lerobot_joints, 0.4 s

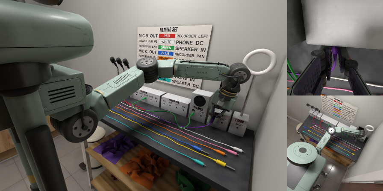R joints 0 110 95 73 -102 -101 -71, 730 -314 904, 9 21 -97, 1 -98 -21, 10. Torso joints 584. Base. Camera 59 -414 1252, 73 58 -37, 63 -78 3
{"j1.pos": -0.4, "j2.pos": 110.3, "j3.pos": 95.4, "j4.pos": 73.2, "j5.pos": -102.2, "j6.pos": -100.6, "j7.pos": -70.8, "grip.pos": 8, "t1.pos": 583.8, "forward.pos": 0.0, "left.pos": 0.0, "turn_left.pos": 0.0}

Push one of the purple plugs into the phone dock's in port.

{"j1.pos": -0.9, "j2.pos": 110.6, "j3.pos": 95.1, "j4.pos": 74.6, "j5.pos": -101.7, "j6.pos": -100.2, "j7.pos": -71.8, "grip.pos": 0, "t1.pos": 583.8, "forward.pos": 0.2, "left.pos": 0.0, "turn_left.pos": 0.0}
